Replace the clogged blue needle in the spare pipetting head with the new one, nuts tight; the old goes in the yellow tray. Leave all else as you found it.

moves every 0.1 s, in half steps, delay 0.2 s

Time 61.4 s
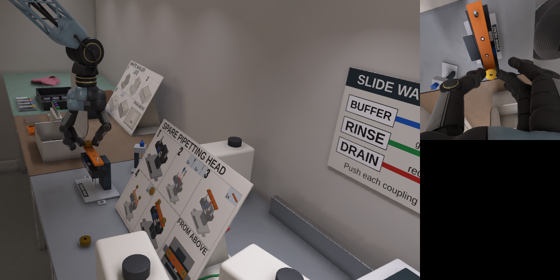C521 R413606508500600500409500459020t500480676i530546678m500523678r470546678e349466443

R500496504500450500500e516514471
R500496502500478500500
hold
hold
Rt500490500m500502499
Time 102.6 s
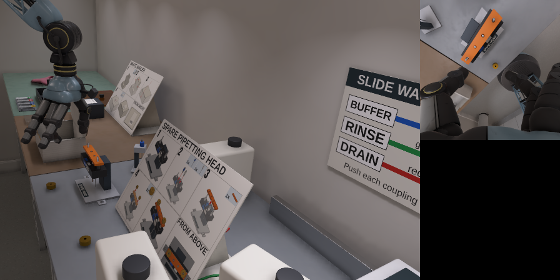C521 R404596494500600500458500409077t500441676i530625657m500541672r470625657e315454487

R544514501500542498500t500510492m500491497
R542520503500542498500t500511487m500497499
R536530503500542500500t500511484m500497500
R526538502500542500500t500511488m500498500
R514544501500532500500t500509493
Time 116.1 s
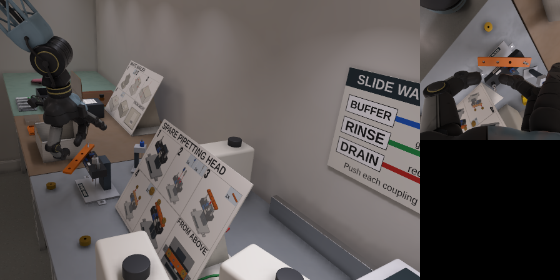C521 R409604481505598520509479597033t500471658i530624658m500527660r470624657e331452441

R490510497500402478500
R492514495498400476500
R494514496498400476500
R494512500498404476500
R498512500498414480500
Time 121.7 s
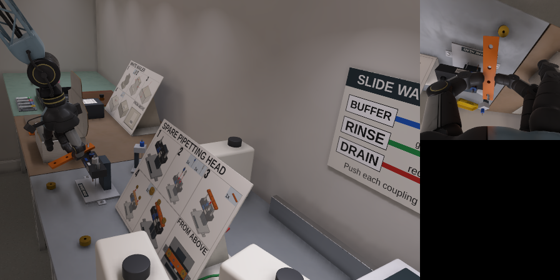C521 R404616499515598515429500571019t500477658i530603672m500519660r470605671e334455455

R500486500485500515500
R502488500487500513500t500510495i500497501m500484492r500498501
R502488500487500513500
R502486500487500511500
R500486500
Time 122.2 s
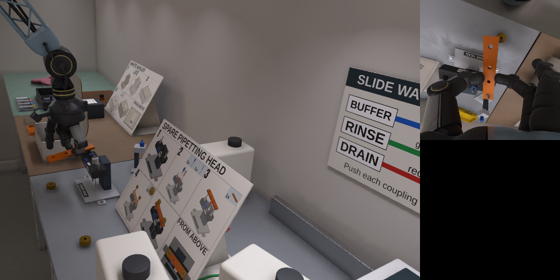C521 R403613498503600503429500570018t500477658i530595676m500519660r470599675e334456461

R500488500
R500488498r500499500
R500488500
R500486500r500498500
R500486500m500485492r500497501
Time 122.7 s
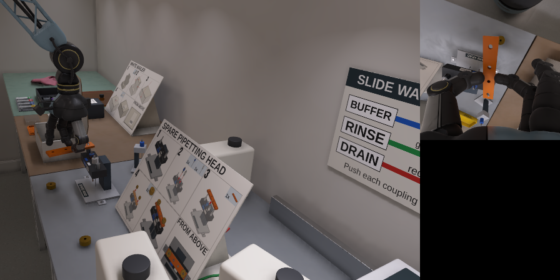C521 R403610498500600500429500570018t500477658i530595676m500519660r470598675e334456462

R500488500
R500488500
R500488500
R500486500
R500486500
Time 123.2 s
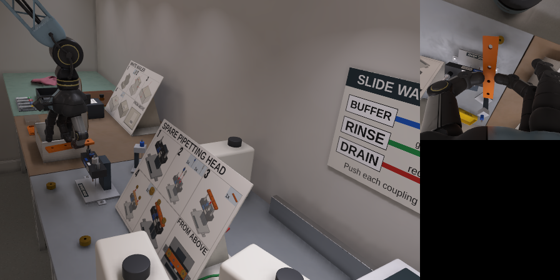C521 R403606498500600500429500570018t500477659i530595676m500518660r470595676e332455461

R500488498
hold
hold
hold
R508500473500486500500
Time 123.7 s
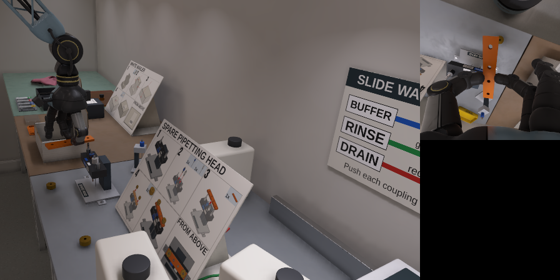C521 R403604498500600500429500570018t500477659i530595676m500518660r470595676e330454460

R516500441500470502500
R527500406500454504500
R534502390502446504500
R537514382502440506500
R535530382500436506500
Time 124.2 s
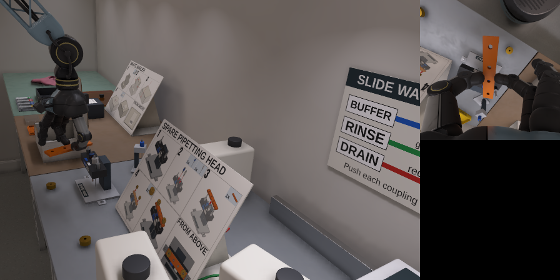C521 R408604482498600500412499548018t500477659i530595676m500518660r470595676e333454450

R529564402499436508500
R522592425501436508500
R514614451502440506500e585570442
R508614473504444504500e581576430
R503598488504456502500e569572431
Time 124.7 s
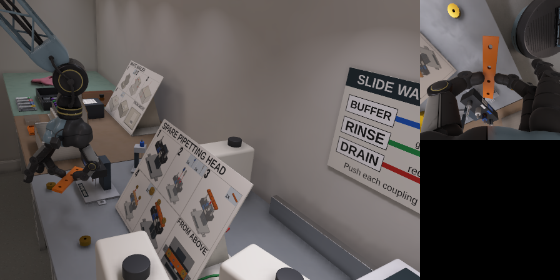C521 R414622460492600498400492495018t500477659i530595676m500518660r470595676e349465434

R502576496502470500500e553562440
R500556500500484498500e537548457
R500542502
R500526502
hold
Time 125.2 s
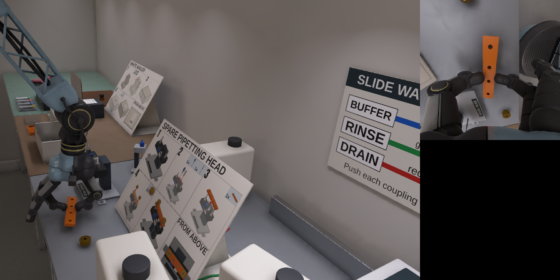C521 R415641458492600497405491471018t500477659i530595676m500518660r470595676e362480421

hold
hold
hold
Rt500505497m500492497
Rt500500501m500499500
Rt500499500m500501500
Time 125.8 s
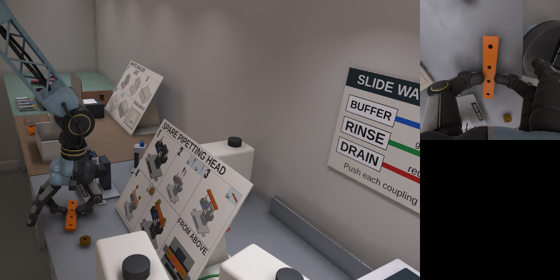C521 R415642458492600497405492471018t500477659i530595676m500518660r470595676e363481421

hold
Rt500499499m500502500
Rt500497499i500511495m500504500r500511494
Rt500495499i500516491m500506500r500519489
Rt500496500i500517490r500520488
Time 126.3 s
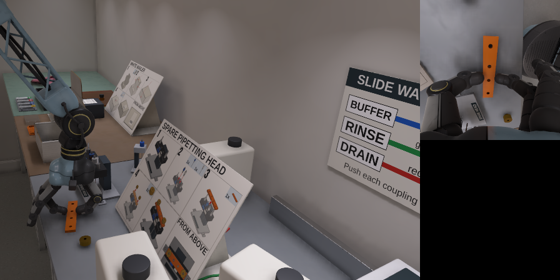C521 R415642458492600497405492471022t500475658i530597675m500520660r470597675e363480421

Rt500498500i500516489r500518488
Ri500512492r500511492
Ri500509493r500508494
Ri500507495r500505496
hold
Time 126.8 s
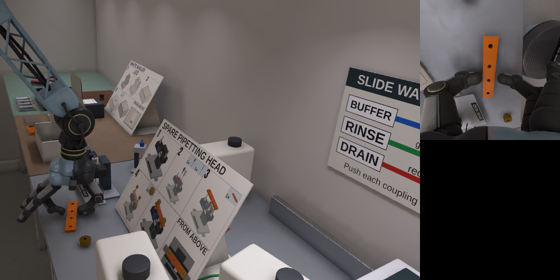C521 R415642458492600497405492471030t500472658i530620661m500525660r470622660e363480421

hold
Ri500501499
hold
R500490500
R500474500
R500456500500510500500
R500444500498528498500
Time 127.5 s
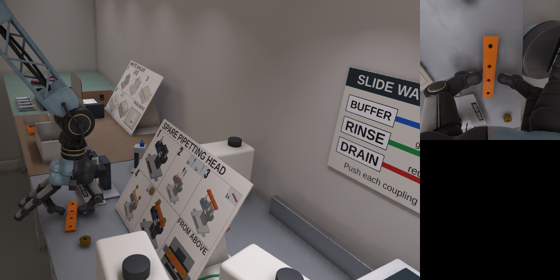C521 R415641458492600497405492471030t500472658i530625657m500525660r470625657e362479421

R500426502494552494500
R498406504489574489500
R497394510487584483500
R499396514488582477500
R499404518488578475500
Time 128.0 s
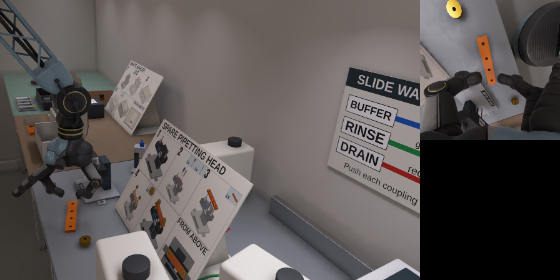C521 R415626458495600496400495504030t500472658i530625657m500525660r470625657e352468426

R500412522490572473500
R502422528492566473500
R502428530494562471500
R503438536496560470500
R503452546498556470500
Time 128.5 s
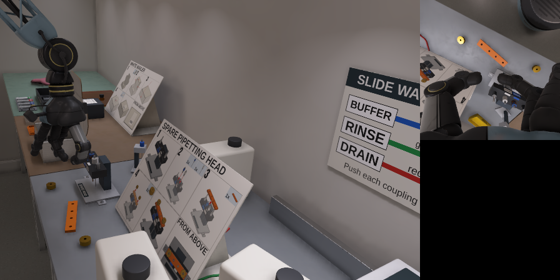C521 R415602463511598486425518564030t500472658i530625657m500525660r470625657e331452444

R502462552500552470500
R504468556500550470500
R504480558502550470500
R505496563504548470500
R507508565508548471500
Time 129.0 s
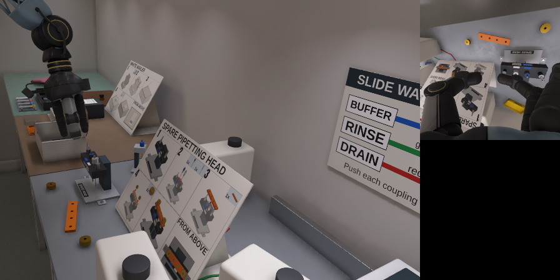C521 R416589476528592475475533591030t500472658i530625657m500525660r470625657e318447461

R505512565508546471500
R505522561510548469500
R504538554514548469500
R504548550516548469500
R503556542518548471500
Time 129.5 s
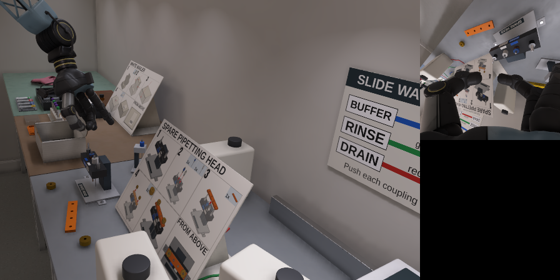C521 R418592491539586467523526594030t500472658i530625657m500525660r470625657e318452478

R502568530522552472500
R501574514522546476500
R500568504513526485500
R498556500
R498548500
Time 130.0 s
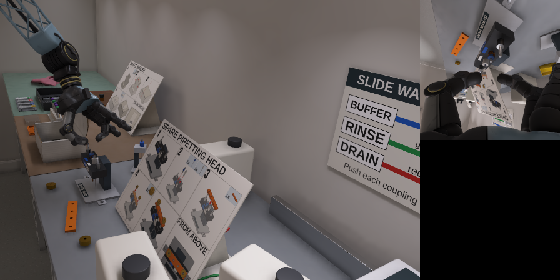C521 R419607499544582463563501578030t500472658i530625657m500525660r470625657e322462496

R500538500
R500522500
hold
hold
hold
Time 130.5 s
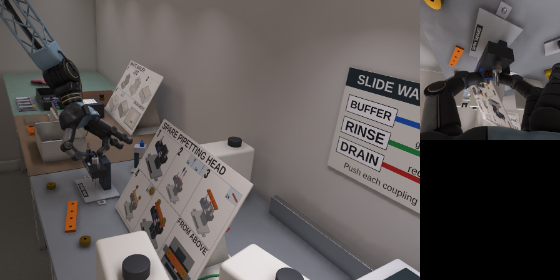C521 R419617499545582463563500577030t500472658i530625657m500525660r470625657e324467501

Rt500501500m500499500
R498500500t500505500m500495500
hold
Rt500505500m500495500
Rm500495500
Rt500503500m500495500
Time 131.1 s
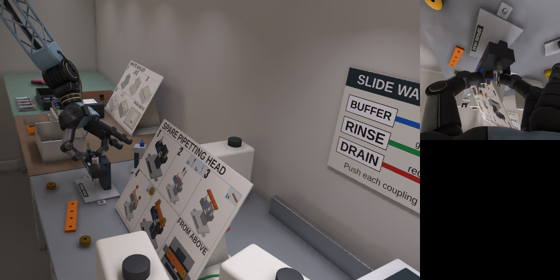C521 R419617499544582464563500578023t500475658i530625657m500522660r470625657e324467501

Rt500503500m500495500
Rt500504500m500495500
Rt500499500m500495500
Rt500500499i500499501m500498498
Rt500502498i500495505m500495496r500497503
